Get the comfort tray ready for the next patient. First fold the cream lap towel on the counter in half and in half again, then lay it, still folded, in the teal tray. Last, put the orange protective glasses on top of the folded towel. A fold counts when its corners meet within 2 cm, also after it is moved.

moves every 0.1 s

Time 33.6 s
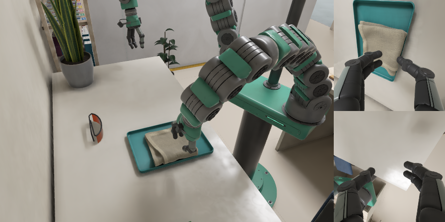C540 R462643554517594471438533571064t500459646i512540647m488540647e507549567 L514650391485593533545536418033t500526645i512476647m488476647e572575405

R486502443501484506500 L535485480500473494500t500499500
R487501443501484505500 L538489479500471494500i500501500m500501500
R487501443502483505500e493504453 L539488478499470494500
R487502443502483506500e494505452 L539488479500471493500
R487502444502483506500 L538489479500471493500
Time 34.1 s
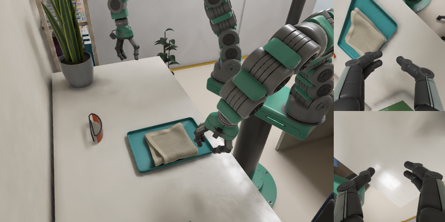C540 R455644524516597480416524549065t500458646i512540647m488540647e503551542 L534644380481595523584528454030t500524645i512477647m488477647e596564400

R487501444501484506500 L538489479500470494500
R486501443501484506500 L538489479500470493500
R486502443502483505500 L538489478500470493500
R487503443502483505500 L538489478499470494500
R487502443502484506500 L538490479500471493500
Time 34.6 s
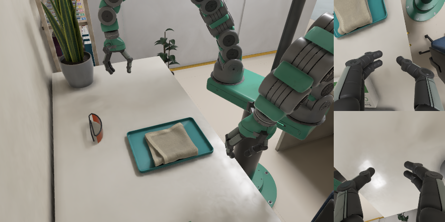C540 R448645493512599488403514521065t500458646i512540647m488540647e498557520 L555638368482598511598517506030t500524645i512477647m488477647e614555399

R487501444501484506500 L538489479500471493500
R486502444501484506500 L538488478500470493500
R486503444501484506500 L538489479500470494500
R487502443501483505500 L537489479499471494500
R487502445502483505500 L536489479499471493500
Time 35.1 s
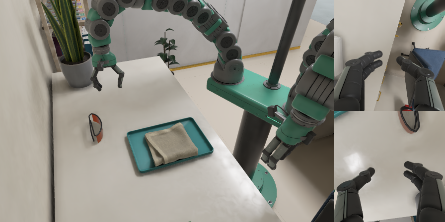C540 R440645463505600494401504490065t500458646i512540647m488540647e491567502 L575632357490599503582507556030t500524645i512477647m488477647e625549399

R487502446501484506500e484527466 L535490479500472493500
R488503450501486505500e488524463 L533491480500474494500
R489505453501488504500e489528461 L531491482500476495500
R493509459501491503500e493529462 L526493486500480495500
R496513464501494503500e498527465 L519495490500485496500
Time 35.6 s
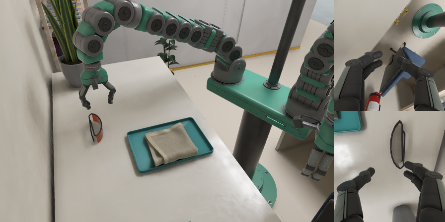C540 R435648438499600497405498469065t500458646i512540647m488540647e484583482 L591627347499600500551501586030t500524645i512477647m488477647e629547398

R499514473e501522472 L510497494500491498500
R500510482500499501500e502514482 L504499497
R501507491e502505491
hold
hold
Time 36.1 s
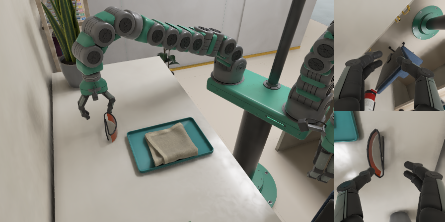C540 R435652432498600497406497467065t500458646i512540647m488540647e484591473 L593627346499600500546500589030t500524645i512477647m488477647e629547397

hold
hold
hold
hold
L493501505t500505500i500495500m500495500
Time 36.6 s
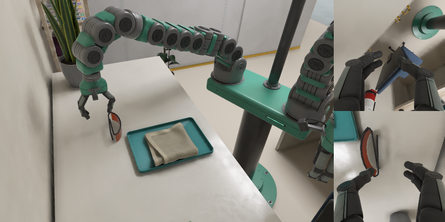C540 R435652432498600497406497467065t500458646i512540647m488540647e484590473 L593627346499600500546500589030t500524645i512477647m488477647e629547397

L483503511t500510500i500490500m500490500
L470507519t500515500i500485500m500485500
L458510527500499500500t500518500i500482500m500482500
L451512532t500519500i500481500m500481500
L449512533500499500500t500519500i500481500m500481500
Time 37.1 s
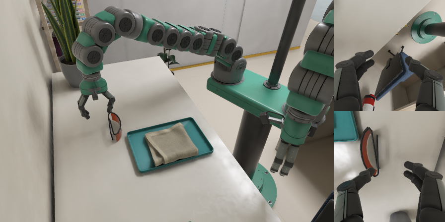C540 R435652432498600497406497467065t500458646i512540647m488540647e484590474 L573632359500600500545500589075t500547646i512455647m488455647e618547402

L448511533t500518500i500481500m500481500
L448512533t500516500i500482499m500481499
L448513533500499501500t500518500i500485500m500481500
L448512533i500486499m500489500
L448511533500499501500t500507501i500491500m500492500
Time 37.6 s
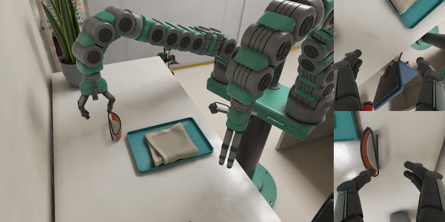C540 R435652432498600497406497467065t500458646i512540647m488540647e484590474 L545638377501600500544500590126t500572646i512429647m488429647e596550412

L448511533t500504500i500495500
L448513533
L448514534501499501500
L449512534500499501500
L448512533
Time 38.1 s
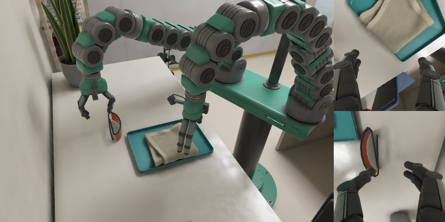C540 R435652432498600497406497467065t500458646i512540647m488540647e484590474 L517644395500600500543500590126t500575646i512426647m488426647e574558422

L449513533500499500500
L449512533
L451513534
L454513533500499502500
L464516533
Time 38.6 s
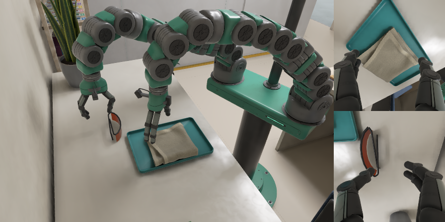C540 R435652432498600497406497467065t500458646i512540647m488540647e484590474 L491651413500600500541500591126t500575646i512426647m488426647e552571433

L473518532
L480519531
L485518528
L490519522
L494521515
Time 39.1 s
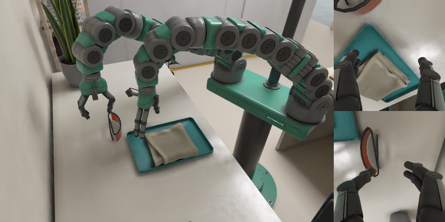C540 R435652432498600497406497467065t500458646i512540647m488540647e484590474 L483661427500600500541500591126t500575646i512426647m488426647e543579442

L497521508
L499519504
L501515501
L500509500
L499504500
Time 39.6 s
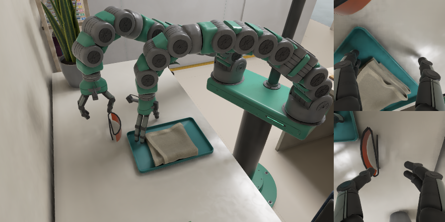C540 R435652432498600497406497467065t500458646i512540647m488540647e484590474 L482669429500600500541500591126t500575646i512426647m488426647e542583443

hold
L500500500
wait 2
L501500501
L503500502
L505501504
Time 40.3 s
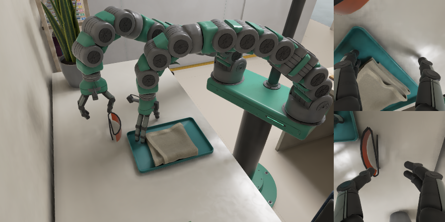C540 R435652432498600497406497467065t500458646i512540647m488540647e484590474 L483669430499600500541501591126t500575646i512426647m488426647e542582443

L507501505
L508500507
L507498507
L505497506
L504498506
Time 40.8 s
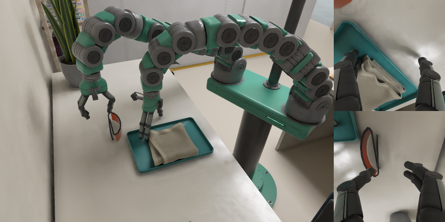C540 R435652432498600497406497467065t500458646i512540647m488540647e484590473 L486669433499600500541501591126t500575646i512426647m488426647e545579446

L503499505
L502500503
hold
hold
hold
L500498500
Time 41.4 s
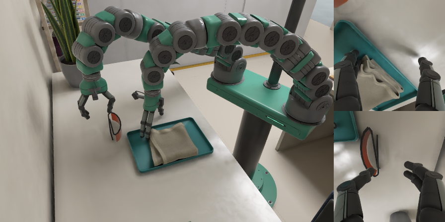C540 R435652432498600497406497467065t500458646i512540647m488540647e484590474 L487669434500600500541500591126t500575646i512426647m488426647e546578447

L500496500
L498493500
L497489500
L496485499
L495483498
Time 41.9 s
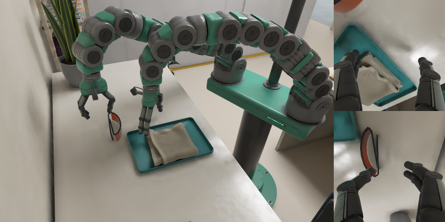C540 R435652432498600497406497467065t500458646i512540647m488540647e484590474 L486663434500600500541500591126t500575646i512426647m488426647e546576446

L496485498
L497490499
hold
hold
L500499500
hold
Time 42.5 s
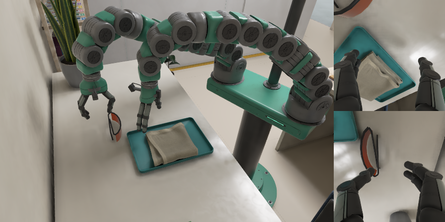C540 R435652432498600497406497467065t500458646i512540647m488540647e484590474 L485659433500600500541500591126t500575646i512426647m488426647e545576446

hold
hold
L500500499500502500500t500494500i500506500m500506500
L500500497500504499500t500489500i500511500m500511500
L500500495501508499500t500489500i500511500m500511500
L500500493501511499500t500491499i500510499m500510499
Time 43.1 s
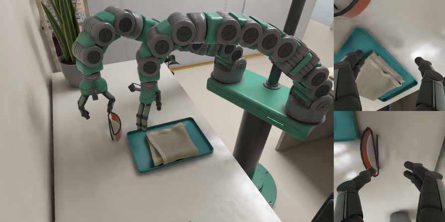C540 R435652432498600497406497467065t500458646i512540647m488540647e484590474 L485659432501600500547499588112t500565646i512436647m488436647e545577445

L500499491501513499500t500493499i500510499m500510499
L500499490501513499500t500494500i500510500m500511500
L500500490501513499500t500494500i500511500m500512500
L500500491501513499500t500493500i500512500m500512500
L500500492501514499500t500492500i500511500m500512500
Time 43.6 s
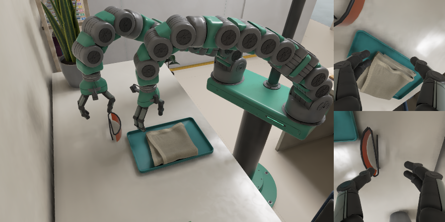C540 R435652432498600497406497467065t500458646i512540647m488540647e484590474 L485659427503600502567497575086t500555646i512452647m488452647e543579441

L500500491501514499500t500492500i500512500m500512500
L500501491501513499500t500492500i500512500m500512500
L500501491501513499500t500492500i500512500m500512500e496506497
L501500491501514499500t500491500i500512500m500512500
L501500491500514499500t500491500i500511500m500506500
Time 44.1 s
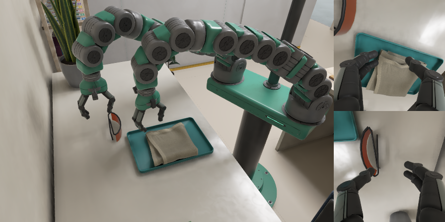C540 R435652432498600497406497467065t500458646i512540647m488540647e484590474 L485659423505600503583494555057t500543646i512469647m488469647e542582438

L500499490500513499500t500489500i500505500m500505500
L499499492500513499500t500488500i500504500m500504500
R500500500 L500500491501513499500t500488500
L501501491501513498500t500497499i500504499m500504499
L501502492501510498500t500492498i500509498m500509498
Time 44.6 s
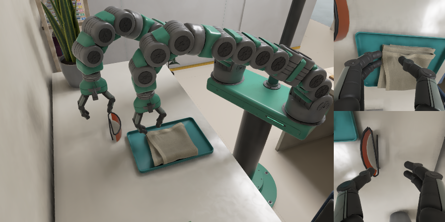C540 R435652432498600497406497467065t500458646i512540647m488540647e484590473 L485659418508600502594492533035t500528646i512476647m488476647e540585434

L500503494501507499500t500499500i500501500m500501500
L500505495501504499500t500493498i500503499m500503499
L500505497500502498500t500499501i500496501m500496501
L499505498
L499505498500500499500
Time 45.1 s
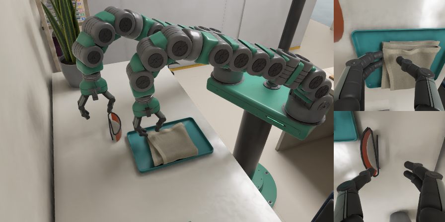C540 R435652432498600497406497467065t500458646i512540647m488540647e484590473 L485661416510599503596489526029t500524645i512478646m488478646e537590432

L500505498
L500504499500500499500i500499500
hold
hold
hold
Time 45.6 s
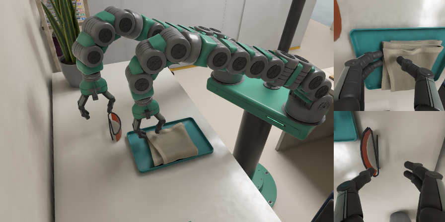C540 R435652432498600497406497467065t500458646i512540647m488540647e484590473 L485663415512599503596488526031t500525646i512476647m488476646e537592432

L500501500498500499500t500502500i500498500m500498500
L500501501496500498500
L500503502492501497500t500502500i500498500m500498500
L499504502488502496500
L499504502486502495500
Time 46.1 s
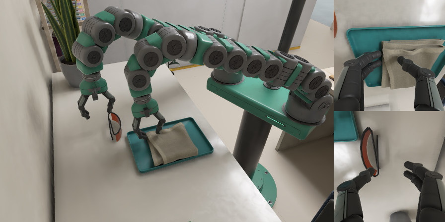C540 R435652432498600497406497467065t500458646i512540647m488540647e484590473 L485664415516598491596487526035t500527646i512474647m488474647e534593438

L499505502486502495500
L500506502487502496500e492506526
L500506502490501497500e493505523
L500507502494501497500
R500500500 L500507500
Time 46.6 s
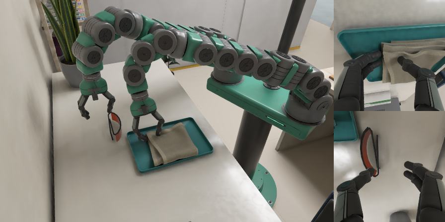C540 R435652432498600497406497467065t500458646i512540647m488540647e484590473 L485667416522593472595485526035t500527646i512474647m488474647e530598449

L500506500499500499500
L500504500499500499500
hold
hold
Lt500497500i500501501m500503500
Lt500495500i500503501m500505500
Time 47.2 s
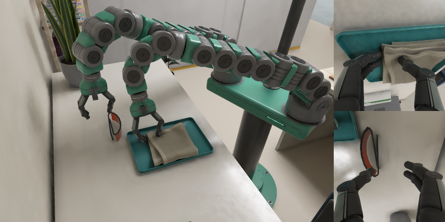C540 R435652432498600497406497467065t500458646i512540647m488540647e484590474 L485668416523593471595485526035t500527646i512475646m488475647e530599449

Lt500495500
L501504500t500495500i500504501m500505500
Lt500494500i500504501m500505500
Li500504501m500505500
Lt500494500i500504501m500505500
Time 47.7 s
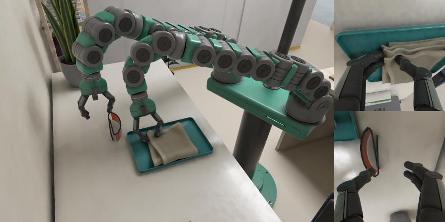C540 R435652432498600497406497467065t500458646i512540647m488540647e484590473 L485668416523593471595485526022t500521646i512480646m488482647e530599449

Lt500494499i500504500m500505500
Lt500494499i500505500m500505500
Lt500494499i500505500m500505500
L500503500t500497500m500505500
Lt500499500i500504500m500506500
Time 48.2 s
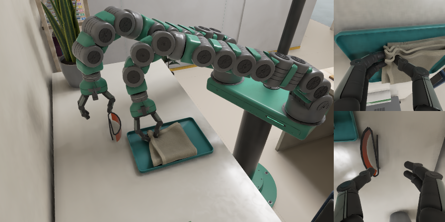C540 R435652432498600497406497467065t500458646i512540647m488540647e484590473 L485668416523593471595484526013t500517646i512486647m488488647e530599449

Li500505500m500506499
Lt500499499i500505500m500506499
Li500506500m500506499
Li500506499m500506499
Li500506499m500506499
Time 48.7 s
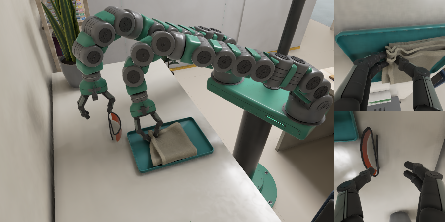C540 R435652432498600497406497467065t500458646i512540647m488540647e484590474 L485668416523593471595484526010t500518646i512490647m488493647e529599449

Lt500499499i500507499m500506499
Lm500507499
Li500507499m500506499
Lt500499500i500507499
Li500505499m500503499
Lt500490497i500508496m500509496
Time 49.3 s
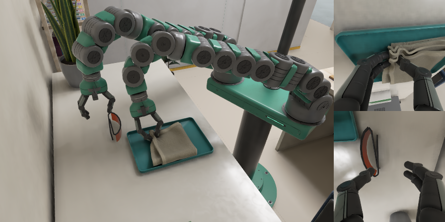C540 R435652432498600497406497467065t500458646i512540647m488540647e484590474 L485668416523593471595484526009t500522646i512494648m488496648e529599449

Lt500480492i500514492m500515492
Lt500474489i500518490m500520490
Lt500476489
Lm500516491
hold
Lm500516491
hold
L500500500501500500500
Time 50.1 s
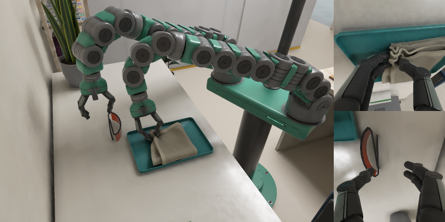C540 R435652432498600497406497467065t500458646i512540647m488540647e484590474 L485668416524593471595484526003t500519645i512496646m488500646e529599449

L501498500501500501500
L502494499502500502500
L503490499503500504500
L504486498504499505500
L507484498504499505500
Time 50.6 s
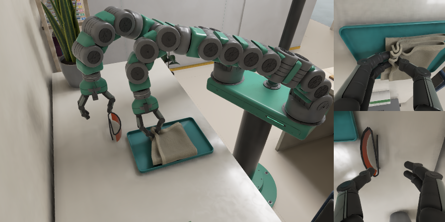C540 R435652432498600497406497467065t500458646i512540647m488540647e484590473 L487663415519595475596488526003t500518645i512496646m488500646e533592447

L508483497505499507500
L509480496506500508500
L510483496506500507500
L510483497505499507500
L507488498504499506500
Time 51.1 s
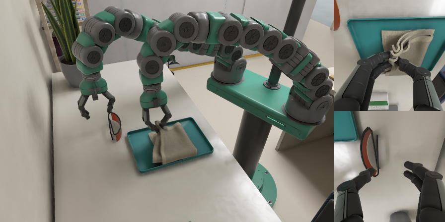C540 R435652432498600497406497467065t500458646i512540647m488540647e484590473 L491654414506599484596499527003t500518645i512496646m488500646e545576443

L505491498503500504500
L503497499
hold
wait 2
L501499502
L503499504
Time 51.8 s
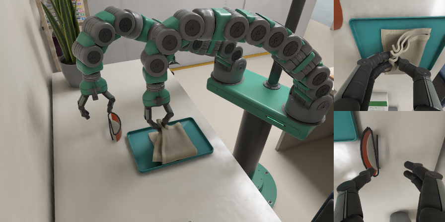C540 R435652432498600497406497467065t500458646i512540647m488540647e484590474 L492653414504599486596500526003t500518645i512496646m488500646e549572441

L505499507
L507499509
L509499510
L509499510
L506499508
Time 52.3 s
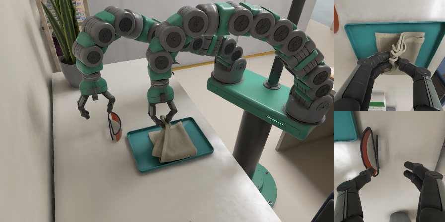C540 R435652432498600497406497467065t500458646i512540647m488540647e484590473 L496652418503599486596500526003t500518645i512496646m488500646e553568445

L504499506
hold
hold
hold
L499502500500500499500
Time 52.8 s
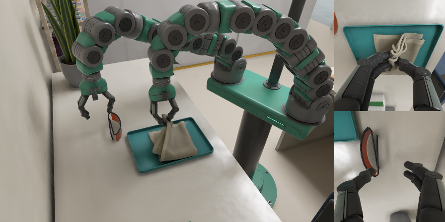C540 R435652432498600497406497467065t500458646i512540647m488540647e484590474 L497652420504599486596500526003t500518645i512496646m488500646e553567446

L497505501
L494508501500500497500
L492510501499500496500
L491512501498500496500
L491512501498500497500
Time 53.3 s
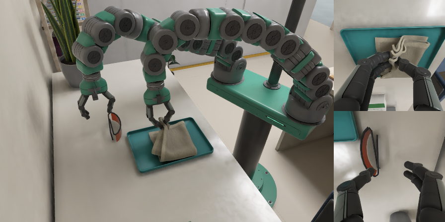C540 R435652432498600497406497467065t500458646i512540647m488540647e484590474 L493657420509598484596495526003t500518645i512496646m488500646e547573446

L491512500498500497500
L491511500498500496500
L491511500498500496500
L491511500499500497500
L493510499499500497500
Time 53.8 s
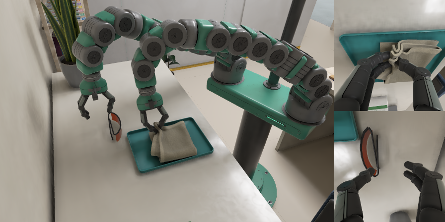C540 R435652432498600497406497467065t500458646i512540647m488540647e484590474 L489663420516597482596490527003t500518645i512496646m488500646e539584447

L495510499499500497500
L495509499499501498500
L495508500499501498500e491512504
L497506500e493510504
L498504500500500499500
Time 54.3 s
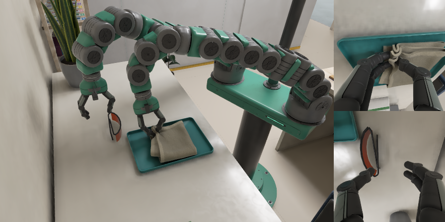C540 R435652432498600497406497467065t500458646i512540647m488540647e484590474 L487667420519596480596486526003t500518645i512496646m488500646e534591448

L499502500
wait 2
Lt500478490m500515491
Lt500486494i500506496m500505496
Lt500501499i500488500m500485500
Lt500512501i500475501m500474501
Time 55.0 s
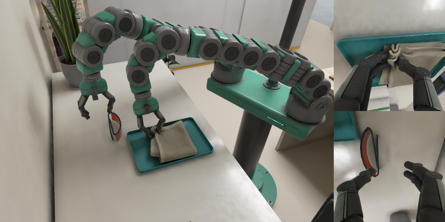C540 R435652432498600497406497467065t500458646i512540647m488540647e484590473 L487667420519596480596486526009t500518644i512491646m488494646e533592448

Lt500514501i500477500m500475501
Lt500515501i500480500m500477500
Lt500511500i500491500m500489500
Lt500508500i500497500m500495500
hold
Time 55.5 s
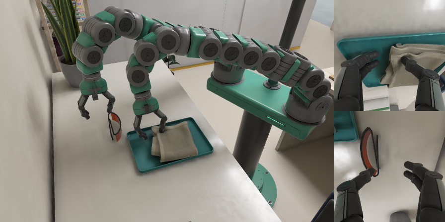C540 R435652432498600497406497467065t500458646i512540647m488540647e484590473 L486667420519596480596486526049t500535645i512469647m488470647e533592448

Lt500502500i500501500
L500499500t500499500
hold
L499498500t500498500
L499497499500500501500t500497500
L499495499500500502500t500497500
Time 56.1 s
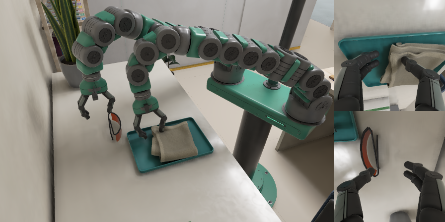C540 R435652432498600497406497467065t500458646i512540647m488540647e484590474 L486666420519596480596487526048t500534645i512470647m488470647e534591448

L500491500501499503500t500497500
L500487501502499504500
L501484501502500504500
L502484501502500504500
L501487501502500504500
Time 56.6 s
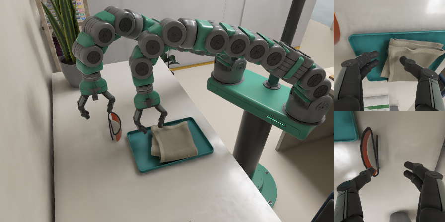C540 R435652432498600497406497467065t500458646i512540647m488540647e484590473 L486660420512598483596492526045t500532645i512470647m488470647e538584447

L500490500502500503500
L500494500
L500498500
hold
hold
L501502500499501500500t500495500i500504500m500504500
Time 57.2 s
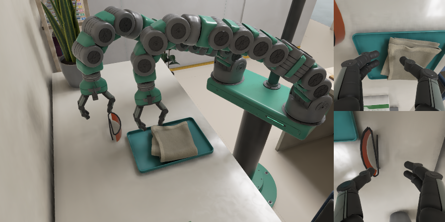C540 R435652432498600497406497467065t500458646i512540647m488540647e484590474 L486657420510598485596494526045t500532645i512470647m488470647e540581446

L502505501499503500500t500495499i500504499m500504499
L504509501499505499500t500499500i500502500m500502500
L506514501498506498500t500497500i500503500m500503500
L505515501498506498500t500490498i500508499m500508499
L502513501t500498500i500501500m500501500
